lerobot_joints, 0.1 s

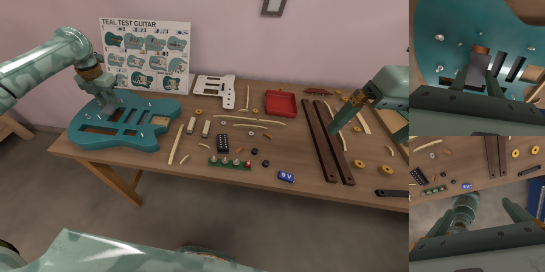R joints 115 61 -88 120 -117 125 -163, 393 -265 1120, 0 0 -100, 0 -100 0, 110. L joints 79 56 -68 72 116 -114 52, 541 445 960, 0 0 -100, 2 -100 0, 40. Torso joints 332. Base. Head 10 52. Camera 142 13 1361, 61 11 -79, 17 -98 0
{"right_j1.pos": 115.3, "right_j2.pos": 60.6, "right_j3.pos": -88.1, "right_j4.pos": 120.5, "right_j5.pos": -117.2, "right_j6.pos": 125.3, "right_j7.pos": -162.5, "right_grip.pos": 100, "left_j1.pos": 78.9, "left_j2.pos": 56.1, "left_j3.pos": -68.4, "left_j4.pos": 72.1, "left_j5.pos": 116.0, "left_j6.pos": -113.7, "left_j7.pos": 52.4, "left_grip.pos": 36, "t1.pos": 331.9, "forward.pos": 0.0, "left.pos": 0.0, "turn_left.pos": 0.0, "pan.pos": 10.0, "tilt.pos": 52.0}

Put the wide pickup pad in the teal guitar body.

{"right_j1.pos": 115.3, "right_j2.pos": 60.7, "right_j3.pos": -88.1, "right_j4.pos": 120.5, "right_j5.pos": -117.2, "right_j6.pos": 125.4, "right_j7.pos": -162.5, "right_grip.pos": 100, "left_j1.pos": 77.8, "left_j2.pos": 55.2, "left_j3.pos": -68.1, "left_j4.pos": 70.4, "left_j5.pos": 114.3, "left_j6.pos": -112.1, "left_j7.pos": 50.2, "left_grip.pos": 27, "t1.pos": 331.9, "forward.pos": 0.0, "left.pos": 0.2, "turn_left.pos": 0.0, "pan.pos": 9.9, "tilt.pos": 52.0}
